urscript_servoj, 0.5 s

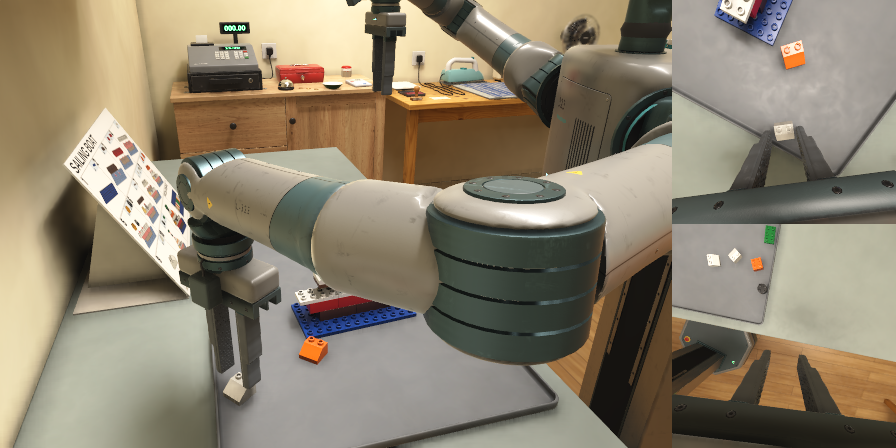R joints 135 70 -104 120 -62 107 32, 421 -398 1092, 0 0 -100, 35 -94 0, 43. L joints 95 47 -99 96 93 -84 -76, 636 300 847, 0 0 -100, -83 56 0, 39. Torso joints 604. Camera 487 804 1295, 3 -91 -42, -100 -4 0
servoj([2.3589, 1.2237, -1.8097, 2.0954, -1.0851, 1.8657, 0.5546]) # right
rq_move(170) # right
servoj([1.6559, 0.8176, -1.7326, 1.6717, 1.6179, -1.4635, -1.3192]) # left
rq_move(178) # left
set_torso([0.604])

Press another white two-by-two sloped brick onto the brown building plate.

servoj([1.6112, 0.8158, -1.7398, 1.6689, 1.5825, -1.4265, -1.3162]) # left
